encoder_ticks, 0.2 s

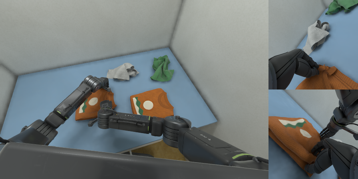R joints 35 -9 -91 73 -8 -66 75, 385 205 826, 11 4 -99, 92 37 12, 40, tips 13 13 105, 18 66 106, 3 64 105, -10 64 102, -23 70 92. L joints 17 32 -32 87 19 -53 28, 540 234 830, 0 0 -100, -100 6 0, 0, tips 13 -29 106, 21 -40 105, 2 -42 107, -10 -38 102, -23 -40 92. Torso joints 838. Base. Head 6 57. Camera 123 9 1495, 54 5 -84, 10 -100 0
2442,1949,1018,2874,1960,1292,2907,40,13,13,105,18,66,106,3,64,105,-10,64,102,-23,70,92,2241,2407,1687,3040,2267,1444,2362,0,13,-29,106,21,-40,105,2,-42,107,-10,-38,102,-23,-40,92,838,0,0,2048,2112,2701

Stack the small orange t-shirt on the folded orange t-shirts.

2444,1945,1019,2863,1961,1300,2906,32,13,17,105,18,61,106,3,59,105,-10,59,102,-24,76,91,2241,2407,1687,3040,2267,1445,2362,0,14,-50,99,17,-31,101,4,-34,103,-10,-38,102,-23,-40,92,838,0,0,2048,2112,2700
